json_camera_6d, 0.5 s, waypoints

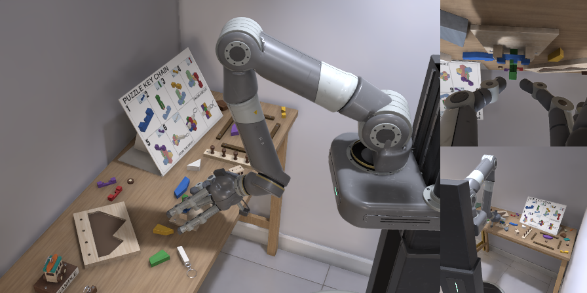R -82 146 1602, -79 20 58, -40 55 -73, 22, tips 0 -25 175, 30 123 158, 0 21 177, -30 123 158. Base. Camera 1164, 0 -80 -60
{"arm": {"position": [-0.082, 0.146, 1.602], "rotation": [0.465, 0.813, 0.351, -0.403, 0.548, -0.733], "gripper": 0.022, "thumb": [0.000, -0.025, 0.175], "index": [0.030, 0.123, 0.158], "middle": [0.000, 0.021, 0.177], "ring": [-0.030, 0.123, 0.158]}, "base": [0.000, 0.000, 0.000]}

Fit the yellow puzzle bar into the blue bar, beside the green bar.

{"arm": {"position": [-0.074, 0.102, 1.629], "rotation": [0.489, 0.846, 0.213, -0.502, 0.473, -0.724], "gripper": 0.024, "thumb": [0.000, -0.025, 0.176], "index": [0.030, 0.124, 0.157], "middle": [0.000, 0.023, 0.178], "ring": [-0.030, 0.125, 0.157]}, "base": [0.000, 0.000, -0.001]}
